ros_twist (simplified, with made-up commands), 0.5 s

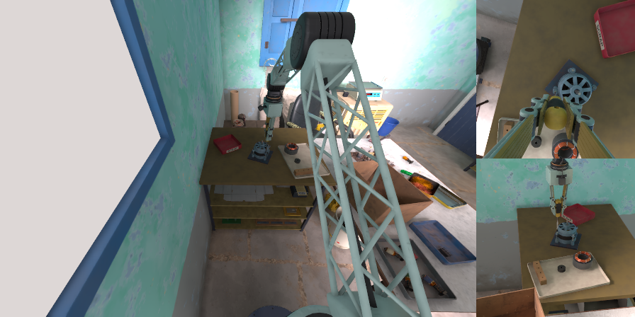R 999 25 225, 0 0 -100, 99 15 0, 29. Base. Camera 65 211 837, 75 1 -66, 1 -100 0

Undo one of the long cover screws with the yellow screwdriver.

twist: {linear: {x: 0.000, y: -0.001, z: -0.014}, angular: {x: 0.00, y: 0.00, z: -0.61}}
gripper: {position: 0.000}
cmd_vel: {linear: {x: 0.000, y: 0.000}, angular: {z: 0.000}}
